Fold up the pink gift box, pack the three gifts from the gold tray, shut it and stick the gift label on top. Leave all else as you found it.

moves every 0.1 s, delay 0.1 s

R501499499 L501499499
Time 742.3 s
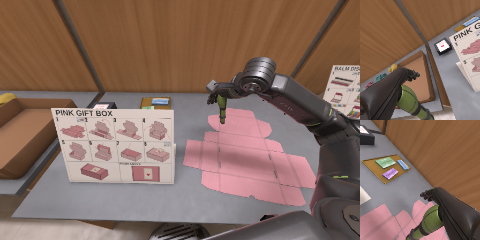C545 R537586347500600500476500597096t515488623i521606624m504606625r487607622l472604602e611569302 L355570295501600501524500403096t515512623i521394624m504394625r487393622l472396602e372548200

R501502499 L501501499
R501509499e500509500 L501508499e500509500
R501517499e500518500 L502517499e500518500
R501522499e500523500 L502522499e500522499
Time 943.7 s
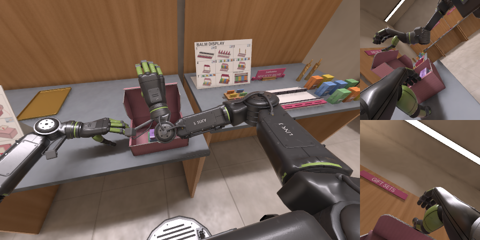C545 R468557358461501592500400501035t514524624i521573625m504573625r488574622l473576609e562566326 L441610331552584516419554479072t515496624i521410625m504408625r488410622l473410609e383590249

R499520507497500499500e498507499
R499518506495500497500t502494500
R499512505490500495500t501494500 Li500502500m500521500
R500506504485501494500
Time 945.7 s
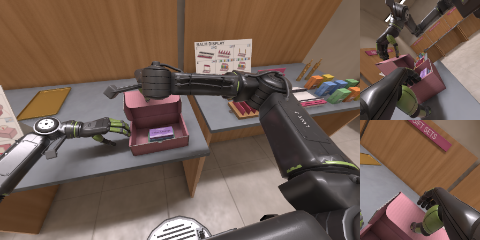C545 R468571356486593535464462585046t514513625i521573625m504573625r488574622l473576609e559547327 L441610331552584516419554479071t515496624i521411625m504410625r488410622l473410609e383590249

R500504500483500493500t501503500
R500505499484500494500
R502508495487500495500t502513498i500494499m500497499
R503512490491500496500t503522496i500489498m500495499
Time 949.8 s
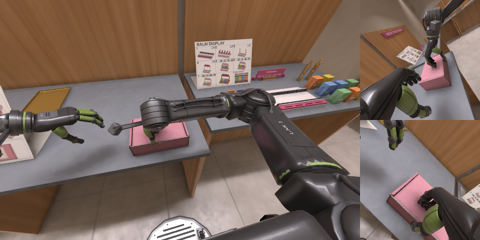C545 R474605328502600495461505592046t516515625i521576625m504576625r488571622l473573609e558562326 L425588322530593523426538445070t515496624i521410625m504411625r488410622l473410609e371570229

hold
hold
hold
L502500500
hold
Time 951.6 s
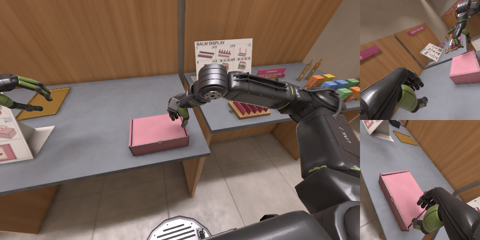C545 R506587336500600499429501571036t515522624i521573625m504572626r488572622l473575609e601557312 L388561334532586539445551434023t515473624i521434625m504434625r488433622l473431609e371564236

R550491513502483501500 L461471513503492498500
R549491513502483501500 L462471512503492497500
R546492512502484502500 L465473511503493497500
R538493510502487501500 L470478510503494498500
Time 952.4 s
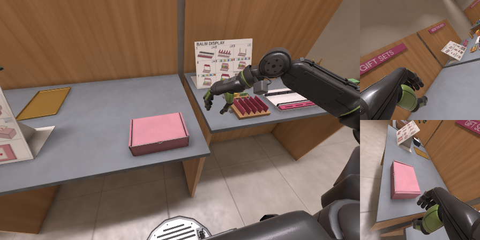C545 R537582345496600501409496541036t515521624i521573625m504572626r488572622l473575609e620556293 L363543343530581550460559430023t515473624i521434625m504434625r488433622l473431609e375554251

hold
hold
hold
B500501500
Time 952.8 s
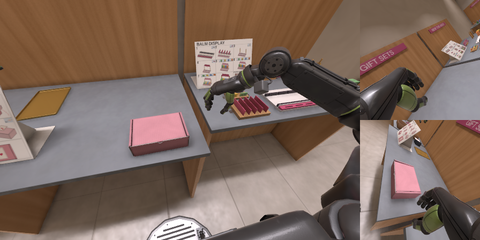C545 R537582345497600501409496541036t515521624i521573625m504572626r488572622l473575609e620556293 L363543343530581550460558430023t515473624i521434625m504434625r488433622l473431609e375554251

B502506500
B504513500
B505520499
B507526499
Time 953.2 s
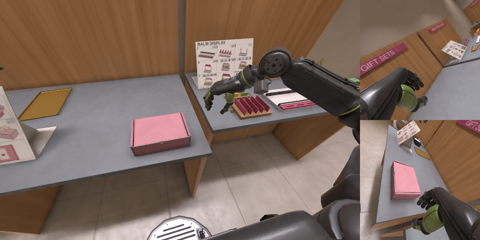C545 R536583345496600501409496541036t515521624i521573625m504572626r488572622l473575609e620556294 L362543343529581550459558430023t515473624i521434625m504434625r488433622l473431609e375554251

B509532499
B510538500
B511543499
B513547499
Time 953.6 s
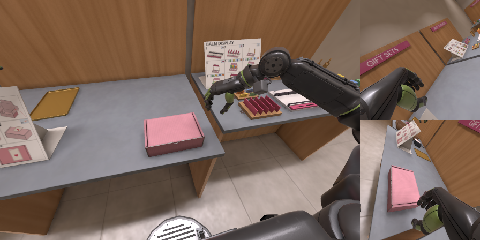C545 R537583345497600501409496541036t515521624i521573625m504572626r488572622l473575609e619556294 L363543343529581550459558430023t515473624i521434625m504434625r488433622l473431609e374554251

B514551499
B516556499
B517560498
B517562498
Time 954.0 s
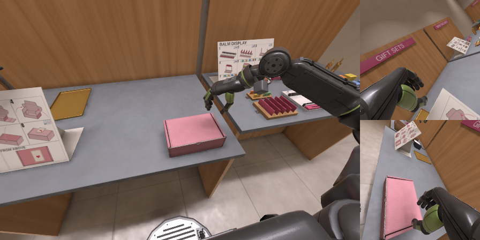C545 R537583345497600501409496541036t515521624i521573625m504572626r488572622l473575609e623556293 L363543343530581550460558430023t515473624i521434625m504434625r488433622l473431609e378554251

B517565499
B518566499
B518565499
B518566498
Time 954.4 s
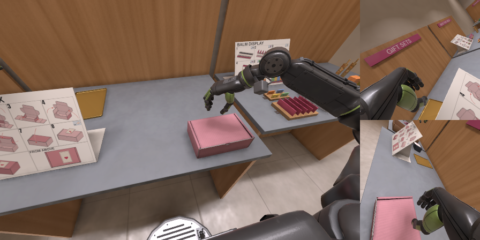C545 R537582345497600501409497541036t515521624i521573625m504572626r488572622l473575609e623556294 L363543343530581550460558430023t515473624i521434625m504434625r488433622l473431609e379554251

B518566498
B517564498
B517562499
B516558499
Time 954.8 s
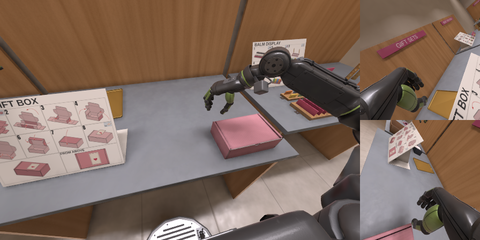C545 R537582345497600501409497541036t515521624i521573625m504572626r488572622l473575609e620556293 L363543343530581550460559430023t515473624i521434625m504434625r488433622l473431609e376554251

B515555499
B514552498
B513548499
B512543499
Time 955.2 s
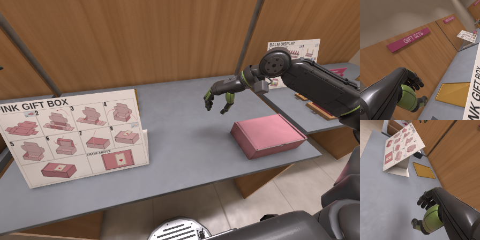C545 R537582345497600501409497541036t515521624i521573625m504572626r488572622l473575609e623556293 L363543343530581550460559430023t515473624i521434625m504434625r488433622l473431609e378554251

B510538499
B508531499
B507525500
B506519500
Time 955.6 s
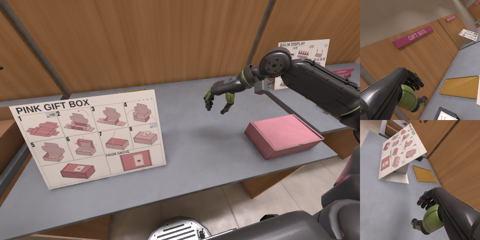C545 R537582345497600501409497541036t515521624i521573625m504572626r488572622l473575609e622556293 L363543343530581550460559430023t515473624i521434625m504434625r488433622l473431609e377554251

B504513500
B501506500
hold
hold
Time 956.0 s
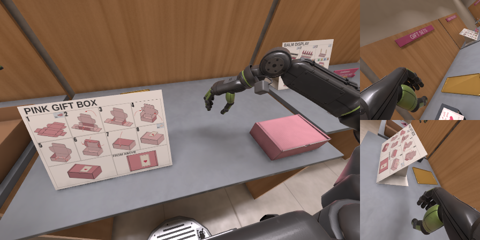C545 R537582345497600501409497541036t515521624i521573625m504572626r488572622l473575609e620556293 L363543343530581550460558430023t515473624i521434625m504434625r488433622l473431609e375554251

hold
hold
hold
hold
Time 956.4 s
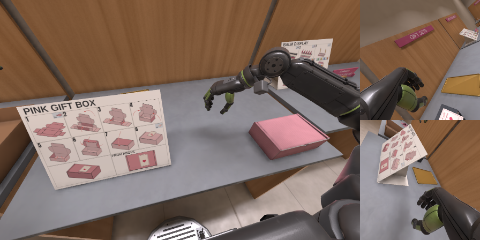C545 R537582345497600501409497541036t515521624i521573625m504572626r488572622l473575609e619556294 L363543343530581550460558430023t515473624i521434625m504434625r488433622l473431609e375554251

R501499499
hold
hold
L501511499
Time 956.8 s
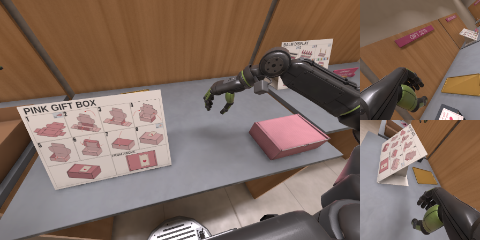C545 R537582345497600501409496541036t515521624i521573625m504572626r488572622l473575609e619556293 L363543343530581551460559430023t515473624i521434625m504434625r488433622l473431609e375554251

L501525498501500500500
L500535498502499499500
L500539498503499499500
L500542498502499499500
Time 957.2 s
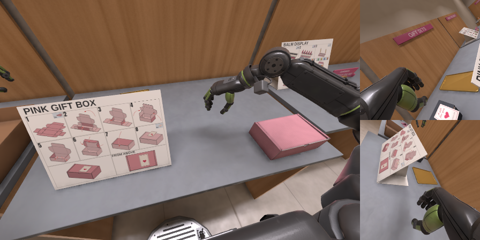C545 R537582345497600501409497541036t515521624i521573625m504572626r488572622l473575609e620556294 L363560343530579553461561431023t515473624i521434625m504434625r488433622l473431609e374563245

L501543498502499499500
L501542498502499499500
L501538498502500499500e501516490
L501530498502500500500
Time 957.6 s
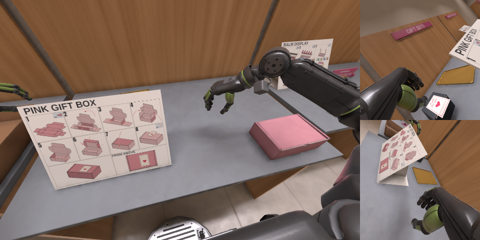C545 R537582345497600501409497541036t515521624i521573625m504572626r488572622l473575609e620556294 L363578343531577556463564432023t515473624i521434625m504434625r488433622l473431609e374572239

L501522498
L501511499
hold
hold
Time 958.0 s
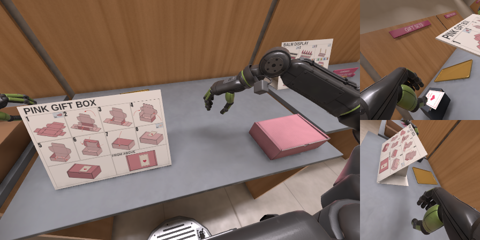C545 R537582345497600501409497541036t515521624i521573625m504572626r488572622l473575609e620556294 L362582343530577556463564433023t515473624i521434625m504434625r488433622l473431609e374575238

L501499499
L502501500501499499500
L509509503505497497500
L516519507509495496500
L519526509512493495500
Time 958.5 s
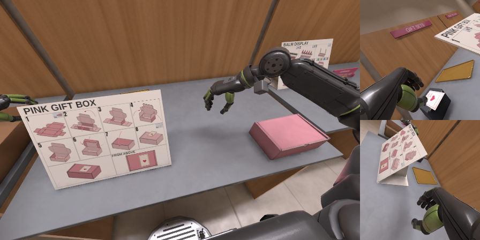C545 R537582345497600501409496541036t515521624i521573625m504572626r488572622l473575609e619556294 L366587345531572563468570436023t515473624i521434625m504434625r488433622l473431609e375580235

L519529509513492494500
L514529507512493495500
L509527505510493496500
L505525504509494497500
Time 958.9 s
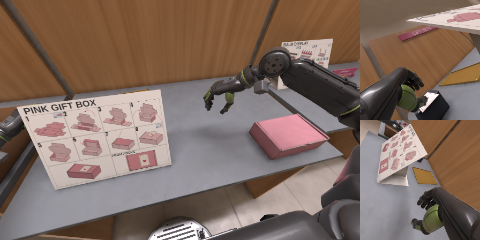C545 R537582345497600501409497541036t515521624i521573625m504572626r488572622l473575609e619556294 L371599349528557577481582446023t515473624i521434625m504434625r488433622l473431609e382596232

L502522504508495498500
L500515507505496498500
L499507511
L498501513501499500500
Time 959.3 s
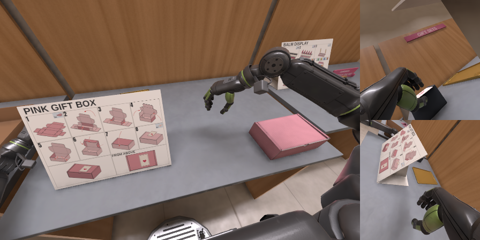C545 R537582345497600501409496541036t515521624i521573625m504572626r488572622l473575609e619556294 L371606353525550583487587452023t515473624i521434625m504434625r488433622l473431609e388603236

L498500512
L499499507
hold
hold
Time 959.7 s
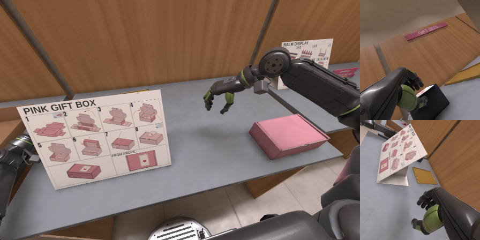C545 R537582345497600501409497541036t515521624i521573625m504572626r488572622l473575609e619556293 L371606356524549583486587452023t515473624i521434625m504434625r488433622l473431609e389603240

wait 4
L500498499
hold
hold
L500499499
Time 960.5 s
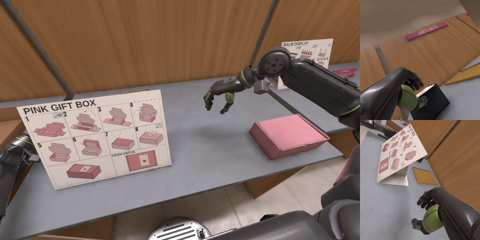C545 R537582345497600501409496541036t515521624i521573625m504572626r488572622l473575609e619556294 L371606356524549583486587452023t515472624i521434625m504434625r488433622l473431609e389603240

Lt500495500i500505500m500505500r500505500l500505500
hold
Lt500495500i500506500m500505500r500505500l500505500
Lt500495500i500506500m500505500r500505500l500506500
Lt500496500i500506500m500505500r500505500l500506500
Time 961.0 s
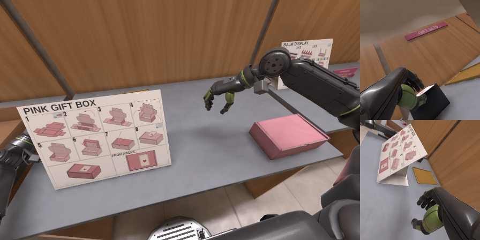C545 R537582345497600501409496541036t515521624i521573625m504572626r488572622l473575609e619556294 L371606356524549583486587452011t515467625i521440626m504440626r488439622l473437610e389603240

Lt500495500i500506500m500506500r500505500l500506500
Lt500495500i500506500m500506500r500505500l500506500
Lt500495500i500506500m500506500r500505500l500506500
Lt500495500r500505500
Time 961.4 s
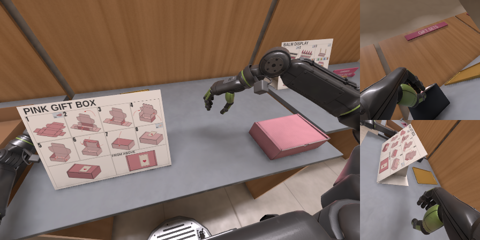C545 R537582345497600501409496541036t515521624i521573625m504572626r488572622l473575609e619556294 L371606356524549583486587452001t515463625i521447626m504447626r488447622l473446610e389603240

Lt500497499m500501499r500507500l500506500
Lt500492497i499505498m500501498
Lt501488495i499507497m500503498
L500500499t501486495r500502499
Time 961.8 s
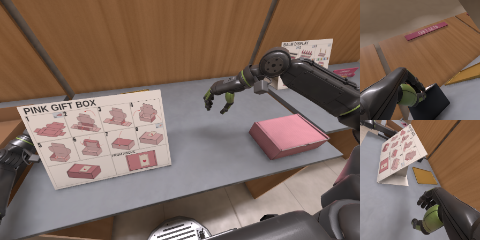C545 R537582345497600501409496541036t515521624i521573625m504572626r488572622l473575609e619556294 L371606356524549583486587453000t515462625i521448626m504448625r487451622l473451610e389603240

Li500507497r500503499
hold
Li499508497
hold
L501494499499500500500r501503498
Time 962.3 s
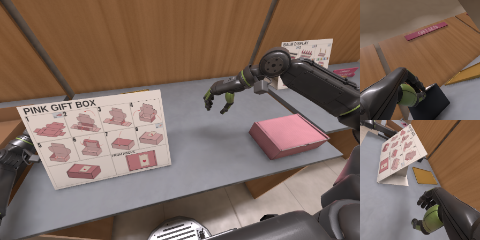C545 R537582345497600501409496541036t515521624i521573625m504572626r488572622l473575609e619556294 L370606356524549584486587453000t515461624i521448626m504448625r487452622l473451610e389603240

L501487499
L500483498
L500481497
L499476496500501500500t501491497
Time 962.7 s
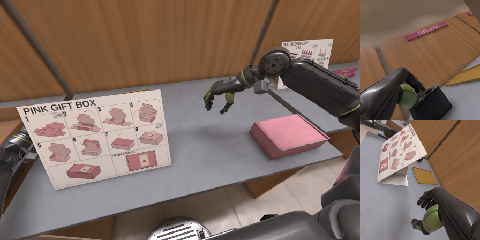C545 R537582345497600501409497541036t515521624i521573625m504572626r488572622l473575609e619556293 L370601356524550583486587452000t515459624i521448626m504448625r488454621l473451610e387601238

L498472497500503500500
L496469498500503500500
L495468498500503500500
L495466497
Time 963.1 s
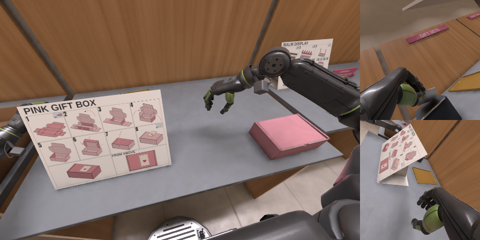C545 R537582345497600501409496541036t515521624i521573625m504572626r488572622l473575609e619556294 L369588355527550582484586452000t515459624i521448626m504448625r488454621l473451610e383595239

L496465496500502500500
L496459495e488478498
L497454494
L499450493m501504498r500499500
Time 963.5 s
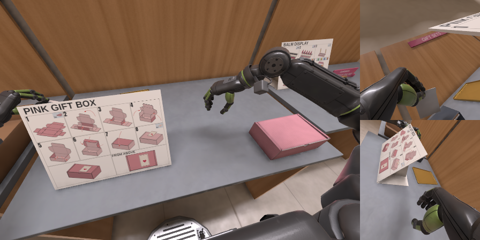C545 R537582345497600501409496541036t515521624i521573625m504572626r488572622l473575609e619556293 L367574353529551581483586452000t515459624i521448626m504448625r488454621l473451610e378586238

L501448494
L503446494
L507448495501499500500e491474497
L510449495501498500500e492475496
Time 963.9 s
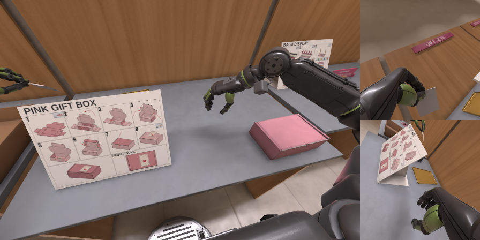C545 R537582345497600501409497541036t515521624i521573625m504572626r488572622l473575609e620556293 L368549351528550582483586452000t515459624i521448626m505448625r488454621l473451610e374575237

L511452495500498500500
L510459495500498500500
L508470497
L505484498
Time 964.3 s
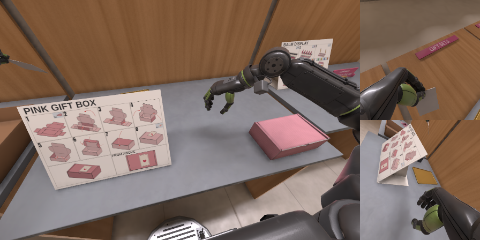C545 R537582345497600501409496541036t515521624i521573625m504572626r488572622l473575609e619556294 L372532350526551582484586452000t515459624i521448626m505448625r488453621l473451610e372567238

hold
hold
hold
hold
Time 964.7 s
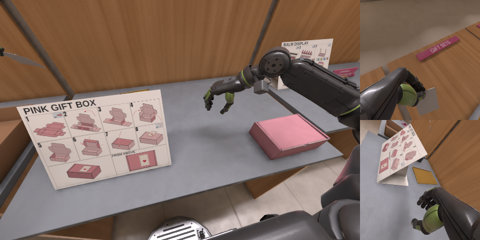C545 R537582345497600501409497541036t515521624i521573625m504572626r488572622l473575609e619556294 L372530350526551582485586452000t515459624i521448626m505448625r488453621l473451610e372567238

B499497500
B496491500
B493484501
B491477501
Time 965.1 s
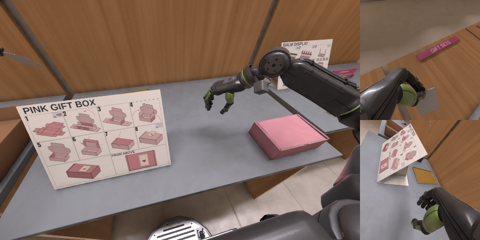C545 R537582345497600501409497541036t515521624i521573625m504572626r488572622l473575609e621556293 L372531349526550582485586452000t515459624i521448626m505448625r488453621l473451610e373567237

B488471501
B486465501
B484460501
B482454501
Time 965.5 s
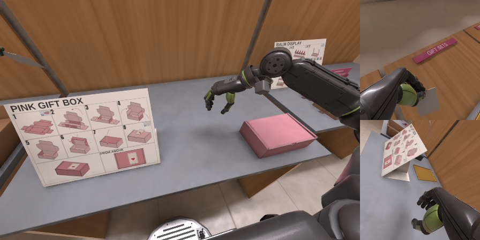C545 R537582345497600501409497541036t515521624i521573625m504572626r488572622l473575609e620556293 L372531349526550582485586452000t515459624i521448626m505448625r488453621l473451610e373567238

B480450501
B478446502
B476443502
B475440502
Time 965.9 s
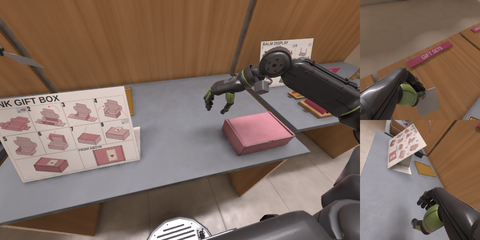C545 R537582345497600501409497541036t515521624i521573625m504572626r488572622l473575609e623556293 L372531349526550582485586452000t515459624i521448626m505448625r488453621l473451610e376567237

B475437502
B474435502
B474434502
B473433502
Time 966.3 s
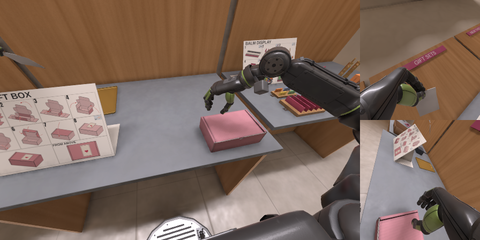C545 R537582345497600501409497541036t515521624i521573625m504572626r488572622l473575609e620556294 L372531350526550582485586452000t515459624i521448626m505448625r488453621l473451610e372567238

B473434502
B473435502
B474435502
B475438502
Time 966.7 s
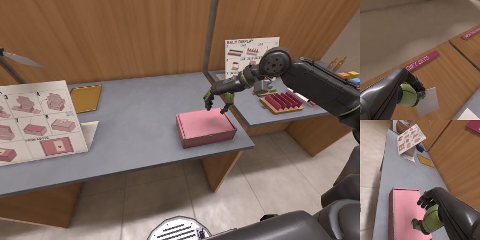C545 R537582345497600501409496541036t515521624i521573625m504572626r488572622l473575609e623556293 L372530350526550582484586452000t515459624i521448626m505448625r488453621l473451610e375567237

B476440502
B477443502
B479448502
B481453501
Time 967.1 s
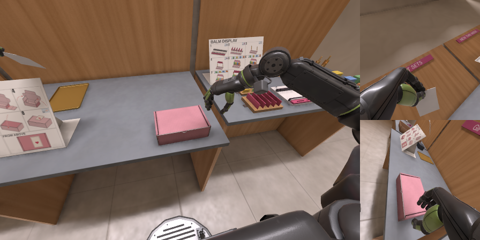C545 R537582345497600501409496541036t515521624i521573625m504572626r488572622l473575609e622556293 L372530350526551582484586452000t515459624i521448626m505448625r488453621l473451610e374567237

B483457501
B485463501
B487468501
B489474501
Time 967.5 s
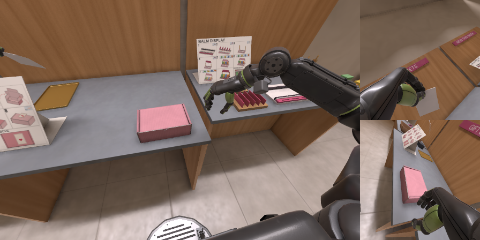C545 R537583345496600501409496541036t515521624i521573625m504572626r488572622l473575609e620556293 L372530350526551582484586452000t515459624i521448626m505448625r488453621l473451610e373567238

B492481501
B495487501
Lt502492497i500508497m500505497 B497493500
hold
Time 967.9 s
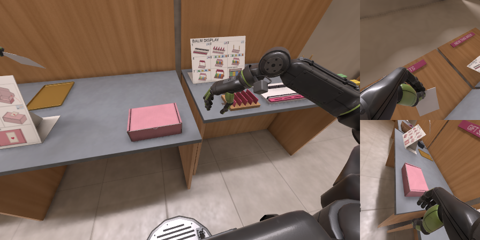C545 R536582345497600501409496541036t515521624i521573625m504572626r488572622l473575609e618556294 L372530350526551582484586452000t515459624i521448626m504448625r488453621l473451610e371567238

hold
hold
Li499507497m500503498
hold
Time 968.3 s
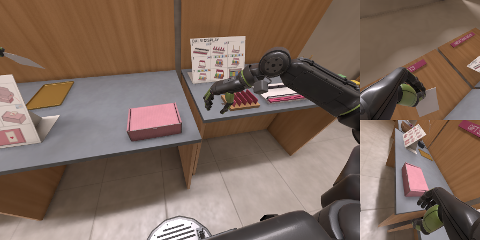C545 R537582345497600501409497541036t515521624i521573625m504572626r488572622l473575609e620556294 L372531350526550582485586452000t516460624i521449626m504449625r488453621l473451610e372567238

hold
hold
hold
L515501501499500500500
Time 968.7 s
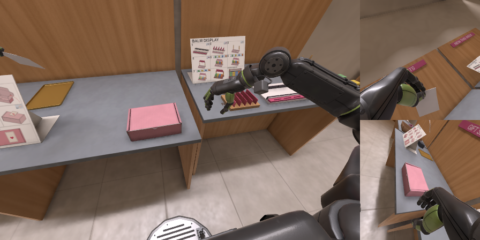C545 R537582345497600501409496541036t515521624i521573625m504572626r488572622l473575609e619556294 L372530350526550582484586452000t516459624i521449625m504448625r488453621l473451610e372567238

L532504503498500501500
L544506504497500501500
L550507504496500501500
L553507504496499501500
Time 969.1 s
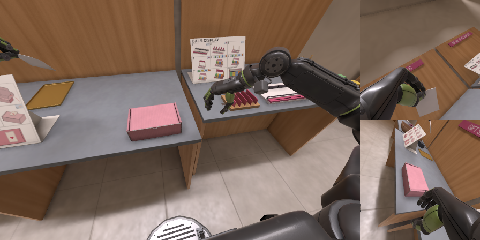C545 R537582345497600501409497541036t515521624i521573625m504572626r488572622l473575609e619556294 L389534352525555580483584448000t516459624i521449625m504448625r488453621l473451610e371565235

L552508505497499501500
L551509505497500500500
L552511504
L551513504498500500500
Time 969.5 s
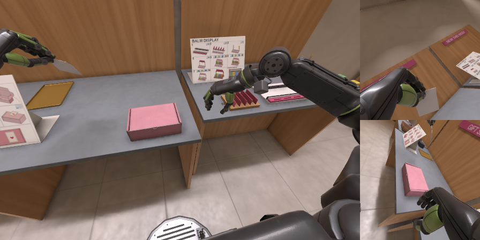C545 R537582345497600501409497541036t515521624i521573625m504572626r488572622l473575609e619556294 L411538354524558578483581445000t516459624i521449625m504448625r488453621l473451610e372564239

L550516504
L549517503
L548518503501500500500
L547519502
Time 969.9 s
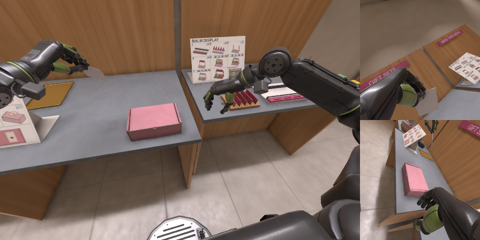C545 R537582345497600501409497541036t515521624i521573625m504572626r488572622l473575609e619556294 L430545355524559577483581444000t516459624i521449625m504448625r488453621l473451610e377573249

L546521502502500500500
L545523502503500500500e525532523
L545525501503500499500e529534521
L545525501503500499500e532536519
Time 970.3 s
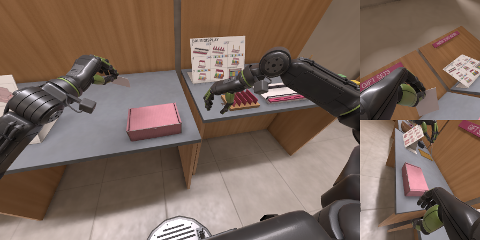C545 R537582345497600501409496541036t515521624i521573625m504572626r488572622l473575609e619556293 L453556357524556579484583447000t516459624i521449625m504448625r488453621l473451610e387587259

R498499500 L543526501504500499500e534536514
R488500508 L536527501e532533507
R475502518500499499500 L528528500503500500500e528530500
R465504526 L517529500503500500500
